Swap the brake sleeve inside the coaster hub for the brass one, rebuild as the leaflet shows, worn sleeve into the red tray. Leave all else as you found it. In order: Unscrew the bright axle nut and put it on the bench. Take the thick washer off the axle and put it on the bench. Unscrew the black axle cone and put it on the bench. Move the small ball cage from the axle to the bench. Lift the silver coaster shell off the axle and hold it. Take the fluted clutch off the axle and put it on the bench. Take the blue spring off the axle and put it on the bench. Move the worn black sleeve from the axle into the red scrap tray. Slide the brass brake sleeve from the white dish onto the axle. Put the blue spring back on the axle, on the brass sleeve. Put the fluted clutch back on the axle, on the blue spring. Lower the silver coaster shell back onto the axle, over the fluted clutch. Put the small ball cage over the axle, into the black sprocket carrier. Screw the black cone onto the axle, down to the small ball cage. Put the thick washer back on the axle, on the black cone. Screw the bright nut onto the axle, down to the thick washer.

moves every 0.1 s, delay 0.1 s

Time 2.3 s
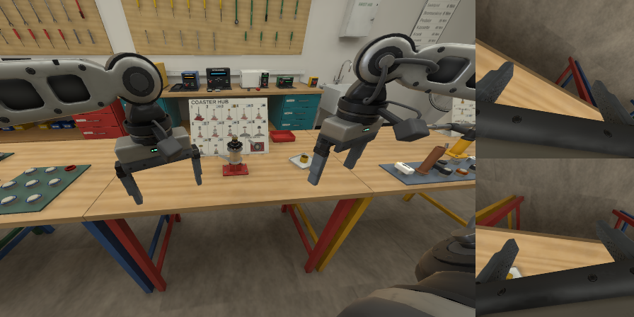C534 R554555319500600500411500454110e616511283 L465560311500600500411500454110e411509263

hold
B502500495
B507500482
B515500464
R501501501 B521499448
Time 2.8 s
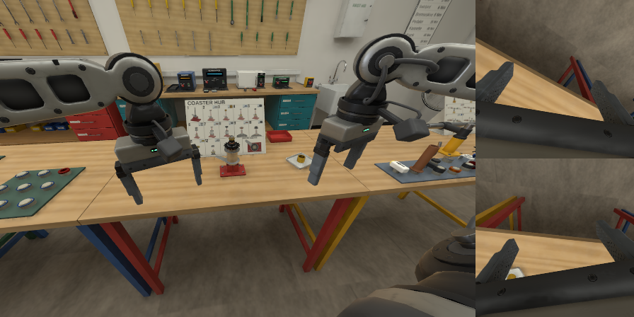C533 R554555319500600500411500454110e615511284 L465560311500600500411500454110e411509261

L501501502 B525498438
R501500500 B527498433
B527499434
B524499441
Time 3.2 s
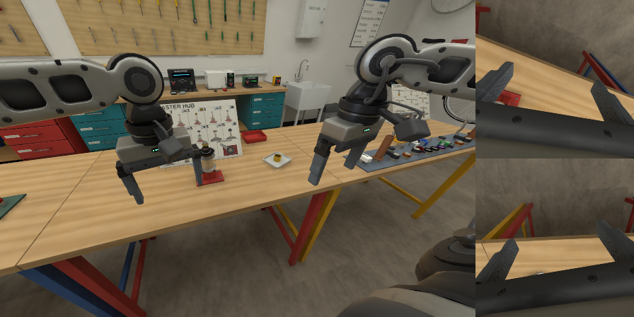C534 R554555319500600500411500454110e615511284 L466560311500600500411500454110e411509259

B519499453
B512499469
L500499499 B506500486
R499499499 L499499498 B507500498
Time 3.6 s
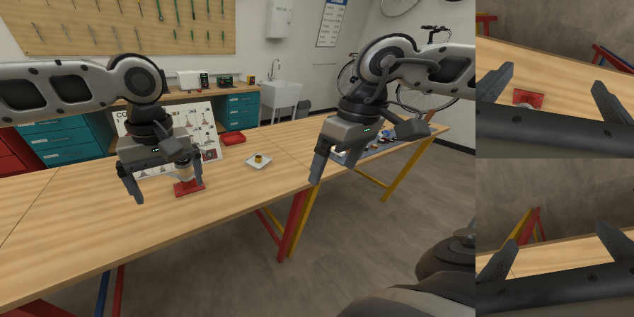C534 R554555319500600500411500454110e616511283 L466560311500600500411500454110e412509262

B515500502
B528500501
B540500499
R499501502 B550500499
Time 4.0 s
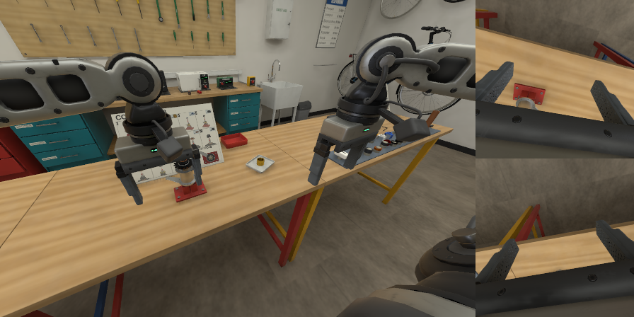C533 R554555319500600500411500454110e616511283 L465560311500600500411500454110e411509263

L499501501 B557500500
B563500500
B566500499
B567500499
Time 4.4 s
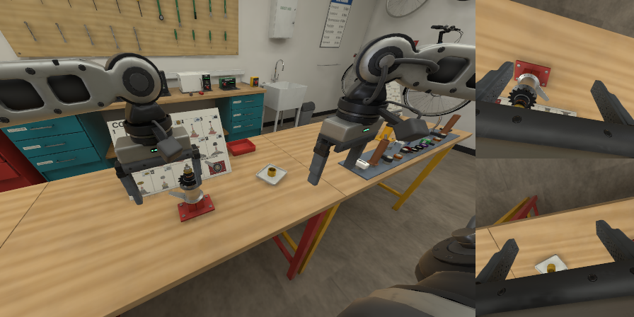C534 R554555319500600500411500454110e617511280 L465560311500600500411500454110e413509260

B566500500
B562500500
B557500500
B549500499
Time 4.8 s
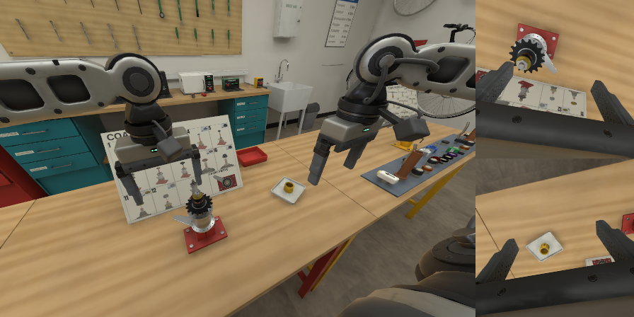C534 R554555319500600500411500454110e617511280 L465560311500600500411500454110e413509260

B540500500
B529500500
B517500500
hold
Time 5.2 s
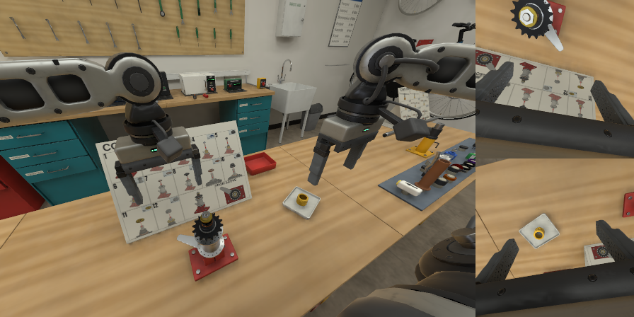C534 R554555319500600500411500454110e616511283 L465561311500600500411500454110e412509262

hold
hold
hold
hold
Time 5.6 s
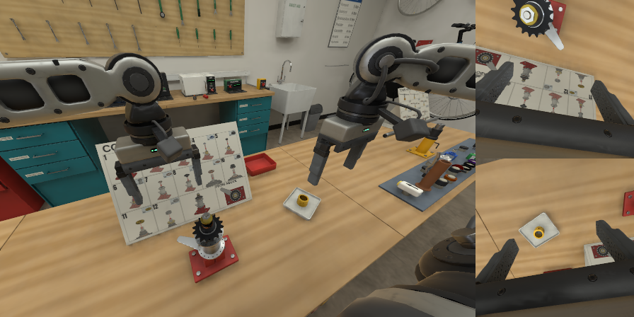C534 R554555319500600500411500454110e616511283 L465560311500600500411500454110e411509263

hold
hold
R500490500
R500478500
R500466500
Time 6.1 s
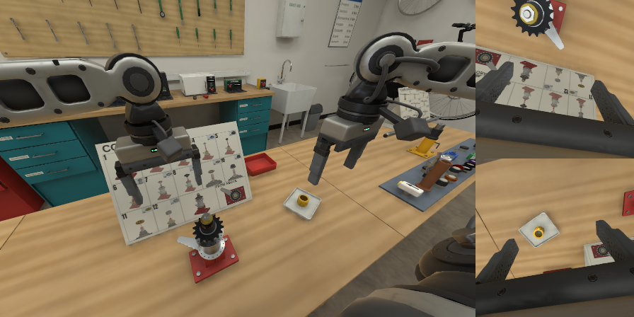C534 R554554319500600500411500454110e616511283 L465560311500600500411500454110e411509263

R500460500
R500464500
R499474500
R500486500
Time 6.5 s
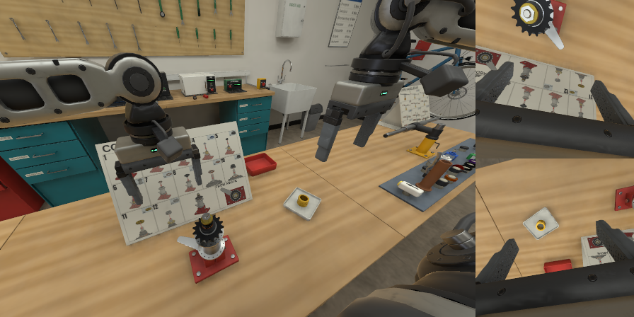C534 R554537319500600500411500454110e612500281 L465560311500600500411500454110e411509263

hold
hold
hold
hold
hold
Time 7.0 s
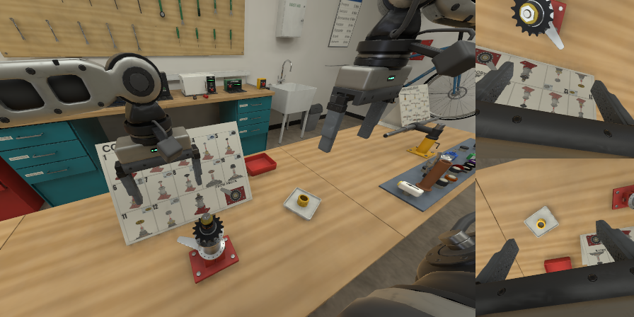C534 R554535319500600500411500454110e612500281 L465560311500600500411500454110e411509263

R500500500500501500500
R501501500500503501500
R501501501500505501500
R502502502500508502500
R503502503500511503500
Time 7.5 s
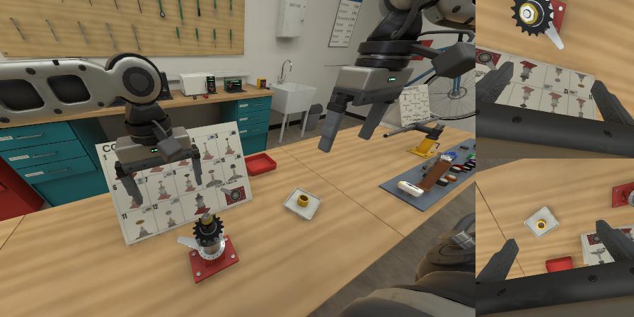C534 R554535319499600500409499458110e612500281 L465560311500600500411500454110e411509263

R504503503500514503500
R504504504500517504500
R503505504500519505500
R503505505499521505500e506514499
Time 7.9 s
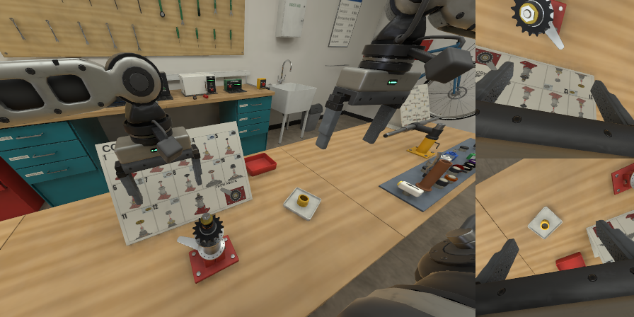C534 R556537321494600500403494477110e614504280 L465560311500600500411500454110e411509263

R502506505498524506500e506516500
R501507506497526506500e506517501
R500508506497526506500e505519503
R498509507496527507500e504521505
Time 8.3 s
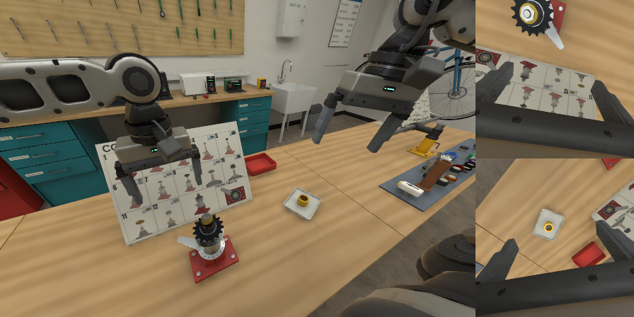C534 R557539323486599501402486511110e617511280 L465560311500600500411500454110e411509263

R496509508495528507500e503521506
R493509508494529507500e501521509
R490509508493530507500e499522512
R488508509492530506500e497519514
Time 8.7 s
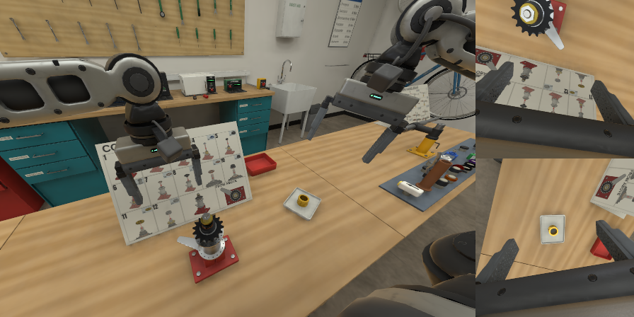C534 R555543326477597502416479550110e618519283 L465560311500600500411500454110e411509263

R486507509491530505500e495516516
R483506509491530505500e494514517
R481505509491529505500e492512518
R479504509491529504500e490511519
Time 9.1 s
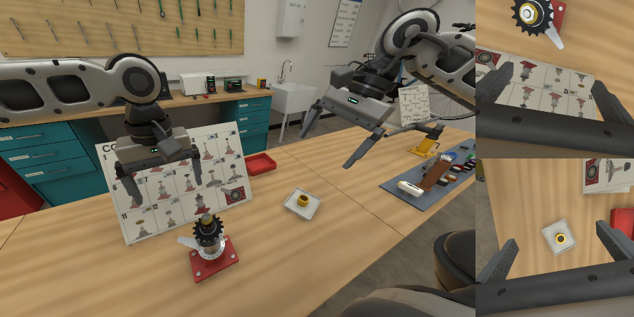C534 R548546330469595502453483586110e615528291 L465560311500600500411500454110e411509263

R478502508491529502500e488508520 Le500500499
R477500508492529502500e486504520
R475498508492530501500e486499520 Le500501500
R476498507493529500500e485496519
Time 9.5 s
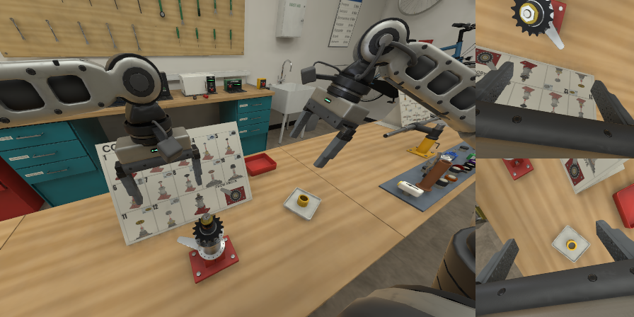C534 R538547334467594504493494600110e610530300 L465561311500600500411500454110e411509263

R477495507494528500500e485492517
R479494506495528499500e485488516
R480493506497528499500e485487515
R482493506498527499500e485485513
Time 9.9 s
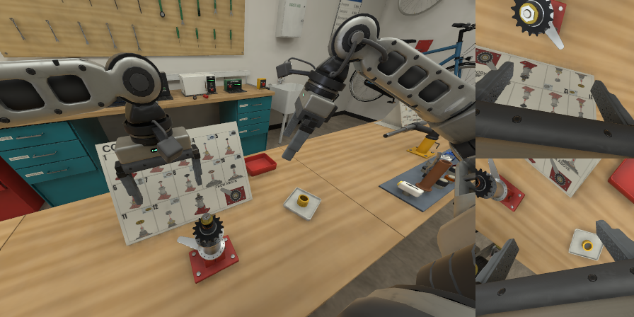C534 R529545337470595509534502594110e603526307 L465560311500600500411500454110e411509263

R484492506499527499500e486483511
R487491506500527499500e488481508
R489491505501526500500e490481505
R490490505502524500500e489482505
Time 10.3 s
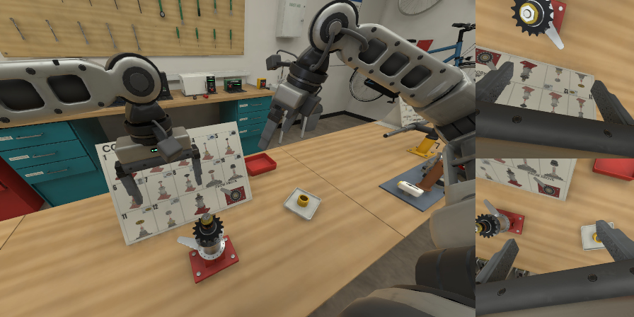C534 R523542339477596517564502577110e599520310 L465560311500600500411500454110e411509263

R492490506503523500500e490480503
R494490506504522501500e490480501
R496490505504521501500e493482499
R498491505504519501500e493483498
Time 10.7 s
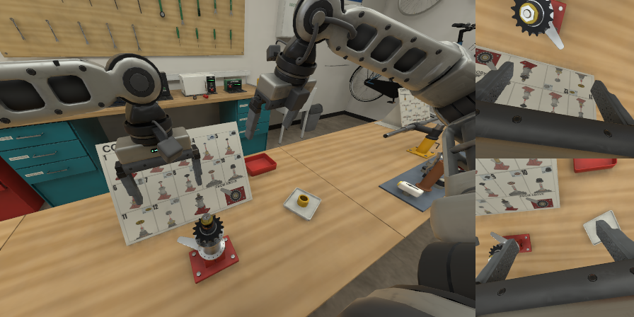C534 R519537342485594530588499547110e594510312 L465561311500600500411500454110e411509263

R499491505504517501500e495485498
R499492504504515502500e496487497
R500493504504512502500e497489497
R500494503503510501500e497491498
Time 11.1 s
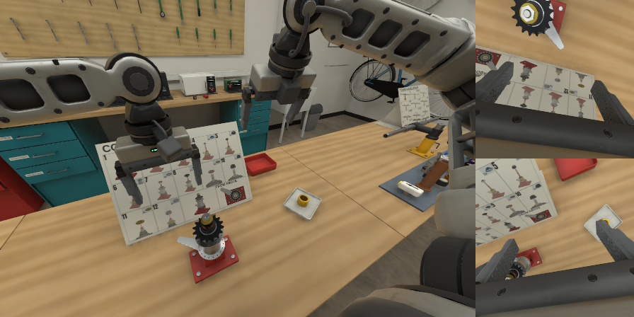C534 R519534343491592537596499526110e592505311 L465560311500600500411500454110e411509263

R500495502502508501500e497492498
R501497502502505501500e499495498
R500498501501503500500
hold
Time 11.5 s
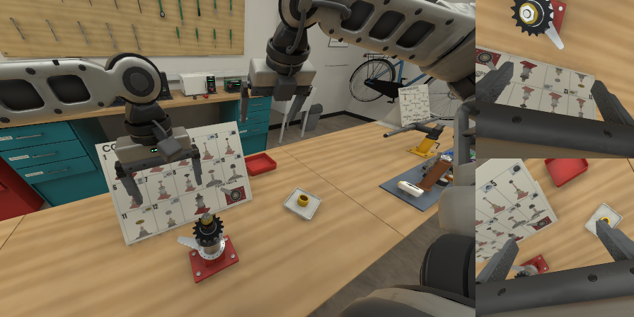C534 R519532344494591542599500514110e591502310 L465560311500600500411500454110e411509263

R500501500500500500500
hold
hold
L500492500
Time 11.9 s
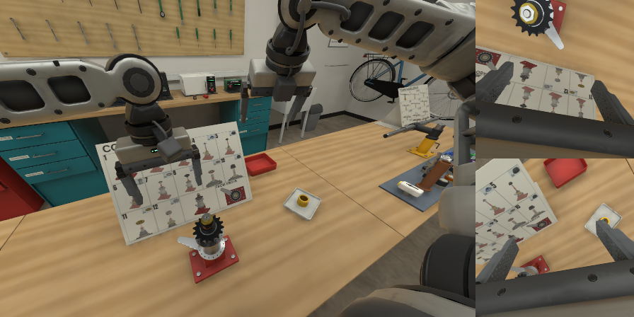C534 R519532344494591542599500514110e591502310 L465561311500600500411500454110e411509263

L500482500
L500471500
L500463500
L500460500
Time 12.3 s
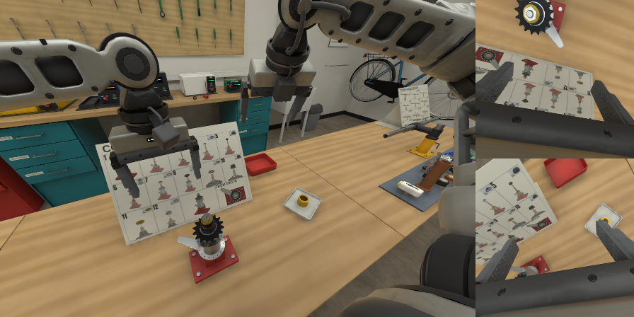C534 R519532344494591542599500514110e591502310 L465554311500600500411500454110e412506262

L500461500
L501469500
L500479500e507488497
L500490500
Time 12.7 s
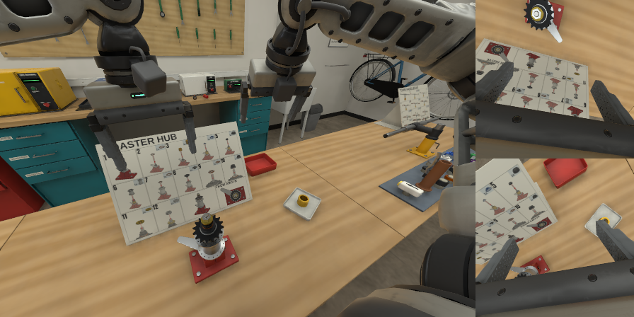C534 R519532344494591542599500514110e591502310 L466537311500600500411500454110e416498261

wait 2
L500500500
hold
L500500501
L500501504502502499500
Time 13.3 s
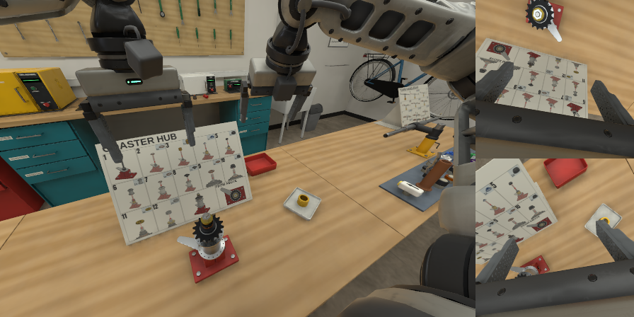C534 R519532344494591542599500514110e591502310 L465535311500600500411500454110e417498261

L501502508505504498500
L501502512507505498500
L502501517509507498500
L502501522512510498500
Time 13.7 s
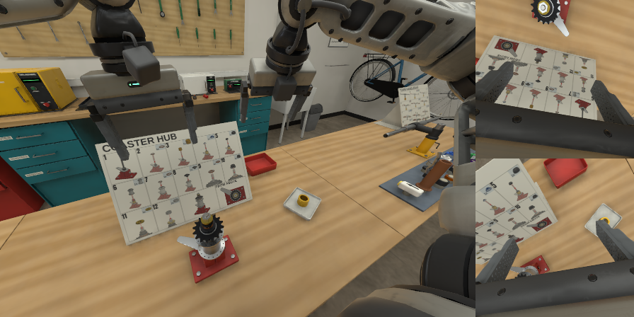C534 R519532344494591542599500514110e591502310 L466536315503600507409505460110e416499261

L502500526515512497500
L502498529518514497500e492505498
L503495533521516498500e492504497
L503492536523517500500
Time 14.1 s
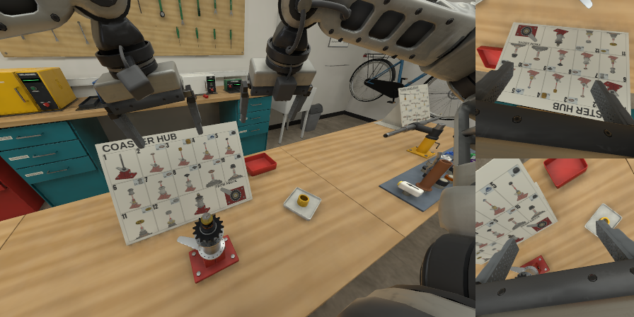C534 R519532344494591542599500514110e591502310 L467535328511594533403517484110e413501260

L503488537526519502500
L503483538529521504500
L504477537531523506500
L504471535534523509500
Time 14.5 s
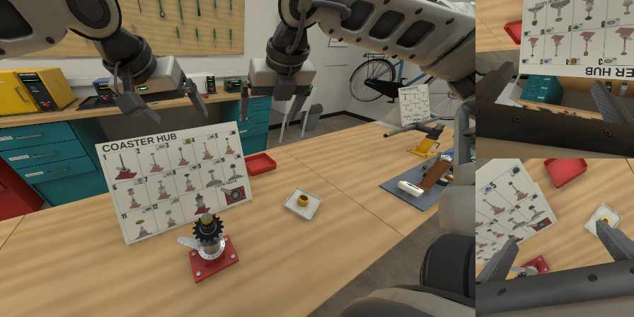C534 R519532344494591542599500514110e591502310 L468529342519579559402513515110e410504260

L505466531537523512500
L506461525540524516500
L507457518542523519500
L508454510544522521500
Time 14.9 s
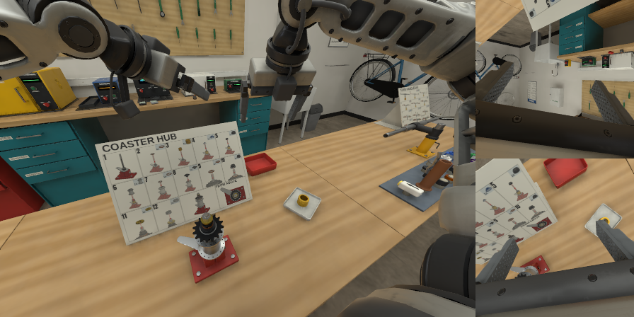C534 R519532344494591542599500514110e591502310 L470514354533544584415476546110e405509258

L510455501546521524500
L512459494547519526500e489515495
L514467490545517526500e492518498
L515478489544515525500e496517501
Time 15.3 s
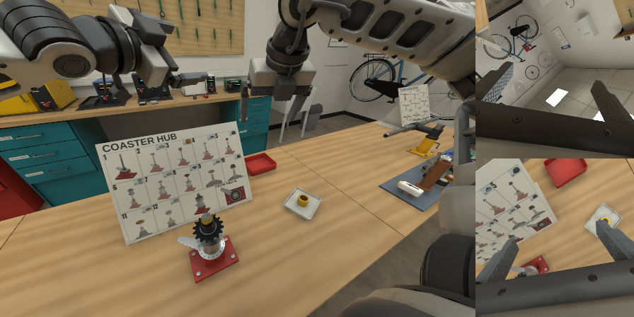C534 R519532344494591542599500514110e591502310 L476495354554496584452417527110e400516256

L514489492542512524500e499517503
L513499493540510523500e503517507
L512502491540509521500e504515507
L510502483541508520500e502512504
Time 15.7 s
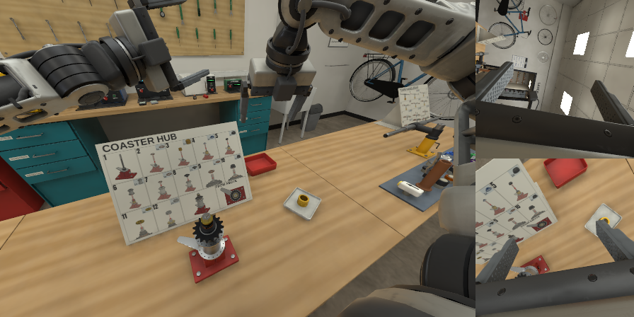C534 R519532344494591542599500514110e591502310 L481493350572472564485404476110e400523258

R500500500 L507498470543509520500
L504497457542511521500
L501499450537513522500e489497488
L498506450532513524500e489495488
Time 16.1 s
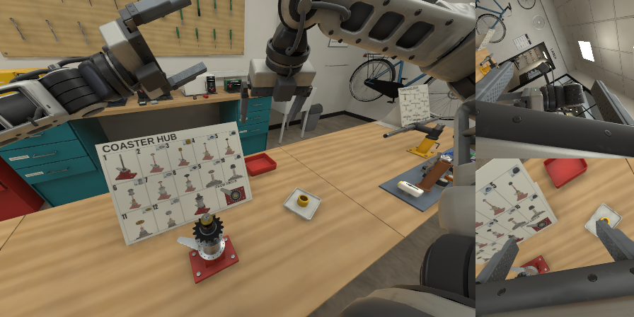C534 R519532344494591542599500514110e591502310 L483492334589468533503433426110e398524255

L496515454527513525500e489494487
L493523459523512526500e489493486
L489529464521511527500e490493486
L484532470518509527500e491494487
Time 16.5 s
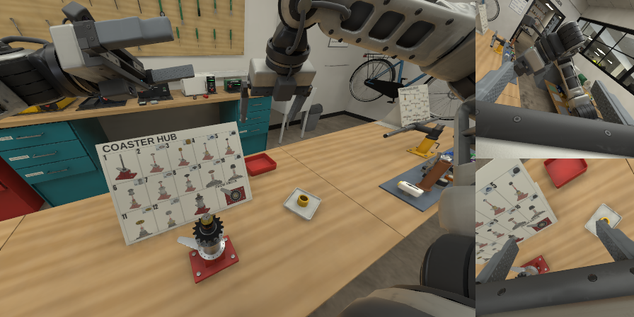C534 R519532344494591542599500514110e591502310 L480502316600497509508466406110e393522250

L480534476515508527500e492495488
L477533481512507526500e493496489
L475532485510506525500e494496490
L473530488508504524500e494497490
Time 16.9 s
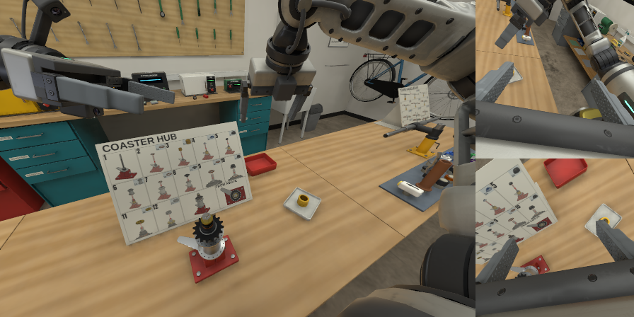C534 R519532344494591542599500514110e591502310 L472514308596529502507485401110e390520246

L472527490506503522500e495496491
L472523493505502519500e495498491
L474519494504501517500e496498493
L477515495502500515500e497498494
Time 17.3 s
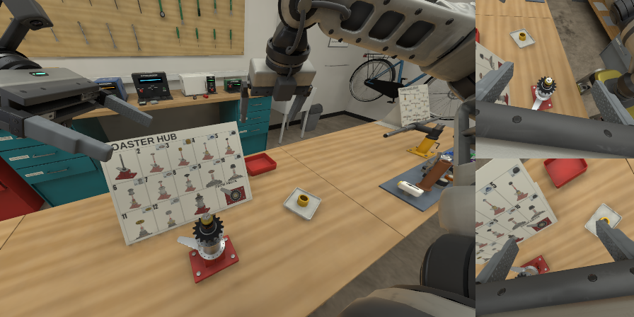C534 R519532344494591542599500514110e591502310 L461525305583556503506496400110e388519241

L481513496501500513500e498497495
L484510498501500510500e499499498
L488506499501500507500e499499498
L493504499
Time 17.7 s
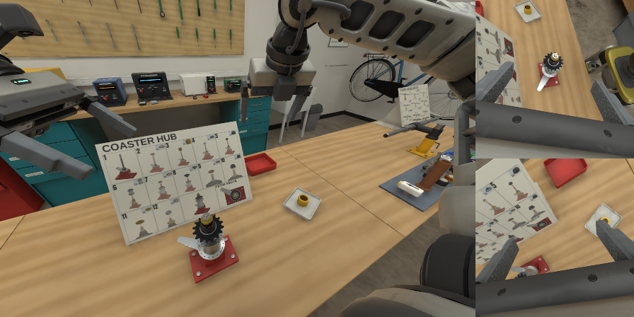C534 R519532344494591542599500514110e591502310 L452530303572570504507500400110e387519239

L497501499500500502500
hold
hold
hold
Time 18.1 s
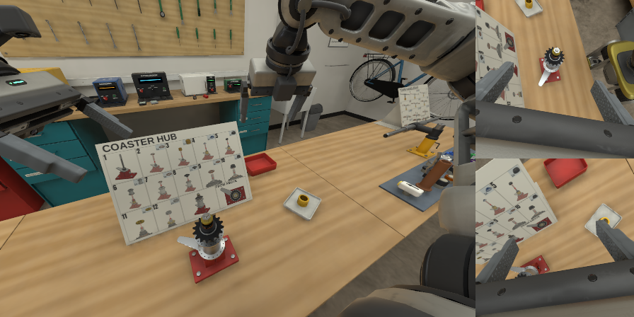C534 R519532344494591542599500514110e591502310 L451530303570571505507500400110e386518239

R495505494498501500460 L502509500501500498470
R489511487496502499460 L504520500501500496500
R481518478493503499460 L504533500500500493500
R475522472491504499460 L505541500500500492500
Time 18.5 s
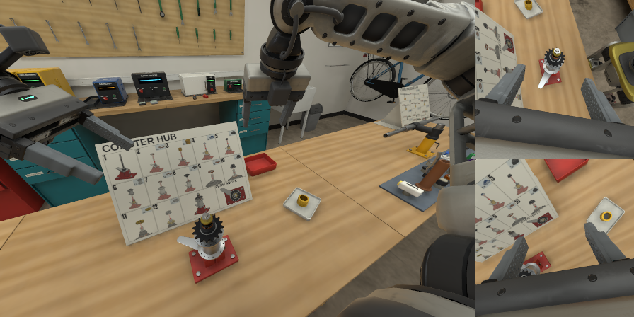C534 R516535341496592538599500512070e589501311 L453536303573568505507500400080e385521238

R472525468490505499466 L507546499501500491500
R472526467490505500500e473490509 L508547498501500490500
R472526466490504500500 L508548499501500490500
R472526466490504500500 L508547499500501491500e500528494
